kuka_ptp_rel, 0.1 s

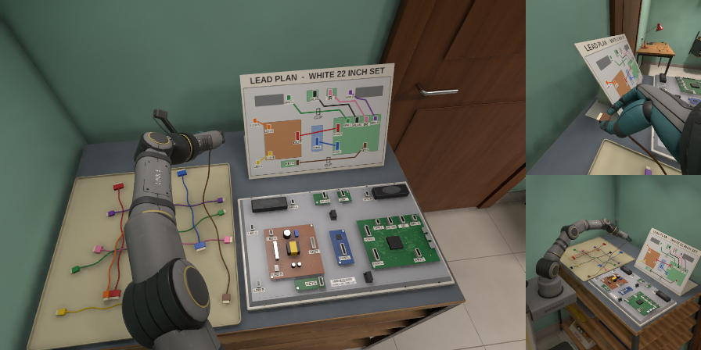R joints -29 56 -25 52 -36 52 141, 719 57 1011, 70 2 -71, 2 -100 -1, 6, tips 13 26 104, 14 52 105, 6 38 53. Torso joints 547. Base. Camera 157 -7 1601, 58 -7 -81, -12 -99 0

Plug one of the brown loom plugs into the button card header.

PTP_REL {A1 0.07, A2 0.36, A3 -0.06, A4 -0.35, A5 0.15, A6 -0.01, A7 -0.02}
GRIP(0.0)
SET_torso({t1 8.7})
